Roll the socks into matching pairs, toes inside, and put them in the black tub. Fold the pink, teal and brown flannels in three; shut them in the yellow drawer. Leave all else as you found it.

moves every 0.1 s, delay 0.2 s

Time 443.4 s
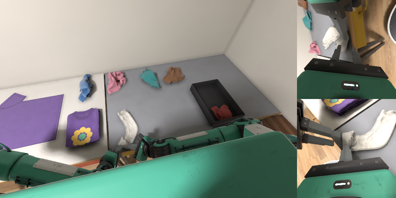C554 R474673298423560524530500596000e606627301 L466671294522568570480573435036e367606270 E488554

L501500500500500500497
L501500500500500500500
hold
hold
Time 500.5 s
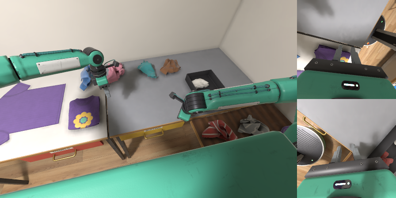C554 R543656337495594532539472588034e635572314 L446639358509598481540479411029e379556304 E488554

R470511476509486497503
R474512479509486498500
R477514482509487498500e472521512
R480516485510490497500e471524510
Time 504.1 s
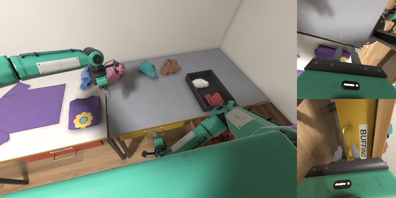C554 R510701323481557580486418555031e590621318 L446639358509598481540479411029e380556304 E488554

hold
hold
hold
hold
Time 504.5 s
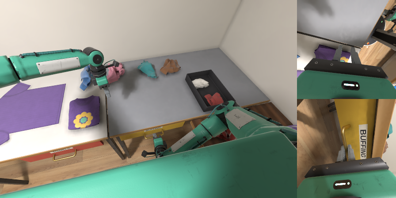C554 R510701323481557580486418555010e590621318 L446639358509598481540479411029e380556304 E488554

hold
R501499498
R501499496
R502499493
R502499490
R503500488
R503500486
R503500485498500500500
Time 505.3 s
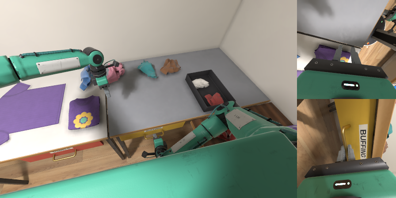C554 R510701322481557580486418555010e591621317 L446639358509598481540479411029e380556304 E488554

R504500485497500500500
R504500484496500500500
R504500482496500500500
R505500479496500499500e501502498
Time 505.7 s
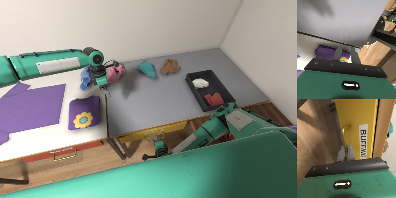C554 R511701318481558579486419556010e591622316 L446639358509598481540479411029e380556304 E488554

R505500478495500499500e501502498
R505500477495500500500e502503496
R506500475496501500500e503504494
R506500473496500500500
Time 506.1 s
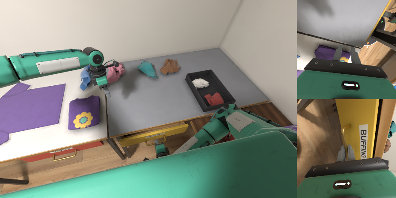C554 R513701313481561577485421559010e592623314 L446639358509598481540479411029e380556304 E488554

R507500472495500499500
R507501470495500499500e509508486
R507501470495500500500e513510480
R508501468495500500500
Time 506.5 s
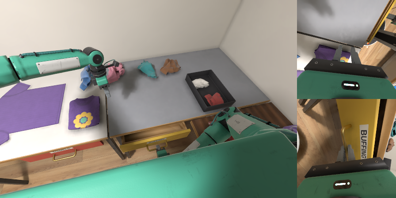C554 R515701303483565574484424563010e593625312 L446639358509598481540479411029e380556304 E488554

R508501467495500500500
R508502466495500500500e512511477
R508502467496500500500e514511475
R506502476496500500500e508506484
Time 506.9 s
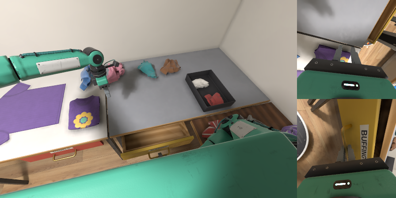C554 R518701292483569570483428567010e596629305 L446639358509598481540479411029e380556304 E488554

R503502488
hold
hold
R502502491
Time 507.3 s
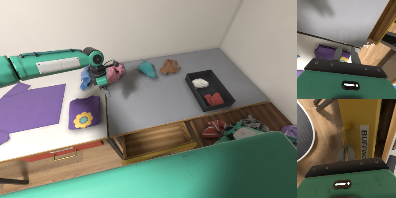C554 R519701284484571569483429569010e600632298 L446639359509598481540479411029e380556304 E488554

R503502487
R504502484497500500500
R504502485
R504502484497500500500
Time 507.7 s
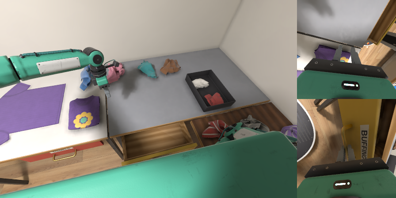C554 R520701282484571569483430569010e600633297 L446639358509598481540479411029e380556304 E488554

R504502484497500500500
R504502484497500500500
R504502485497500500500e506503490
R504502484496500500500e508503487
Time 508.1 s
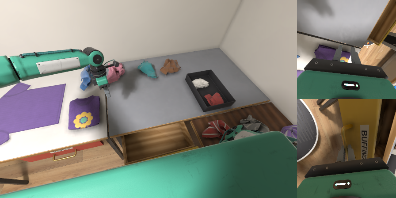C554 R521701278484572567482431570010e600634295 L446639358509598481540479411029e380556304 E488554

R504502484e508502487
R504502484497500500500
R504502484497500500500
R504502484
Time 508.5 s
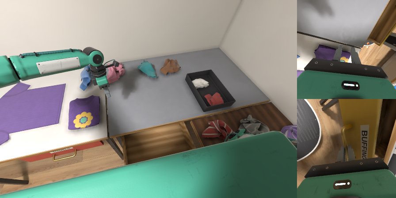C554 R522701273484574566482432572010e603635290 L446639358509598481540479411029e380556304 E488554

R504502484497500500500
R504502485497500500500
R504502485497500500500
hold
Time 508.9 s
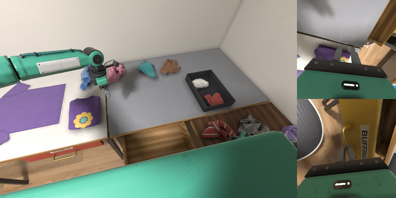C554 R523701268485575565482433572010e603636287 L446639358509598481540479411029e380556304 E488554

hold
R501502495
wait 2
R502503492
R503503489497500500500e506501491
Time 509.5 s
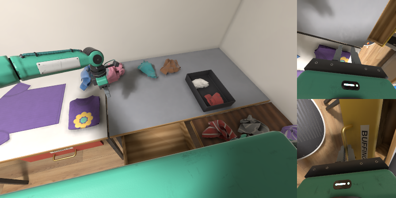C554 R524701266485575564482434573010e603637286 L446639359509598481540479411029e380556304 E488554

R503503487e509501487
R503503487497500500500e508501487
R503503487497500500500
R503503487
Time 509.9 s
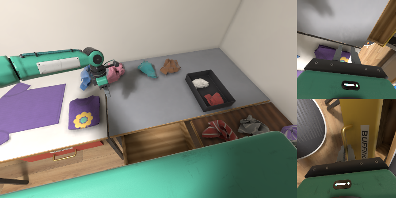C554 R524700264485576563482435574010e605637283 L446639358509598481540479411029e380556304 E488554

R503503487497500500500
R503503487
R503503487497500500500
R503503488497500500500
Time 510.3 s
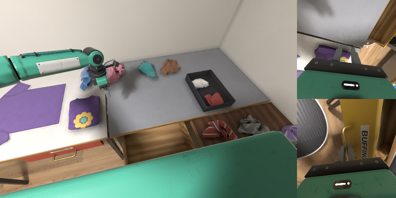C554 R525700261485577563481436574010e606638280 L446639359509598481540479411029e380556304 E488554

R503503490497500500500
hold
hold
R501503496
